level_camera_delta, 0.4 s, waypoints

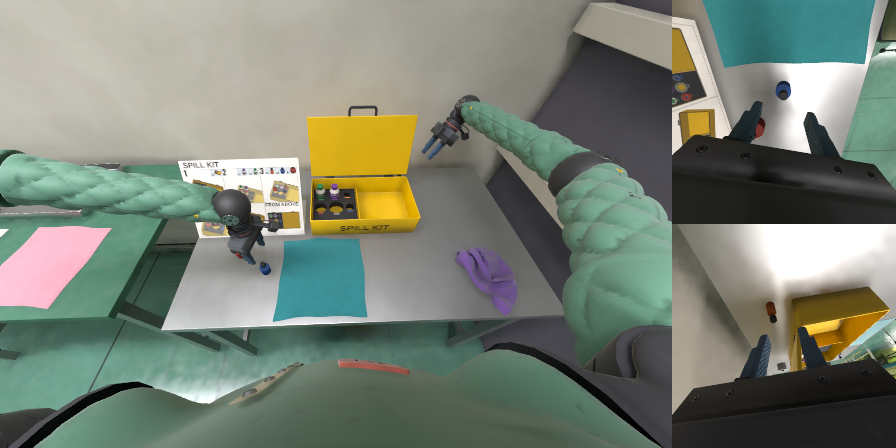R 397 583 835, -51 84 -21, 23 -10 -97, 40. L -250 611 361, 0 100 0, -23 0 -97, 59. Base. Head -5 52. Camera 752, 0 79 61, 100 0 0

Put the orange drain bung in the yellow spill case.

R471567501500500500500 L497535502500500500500 B500500500
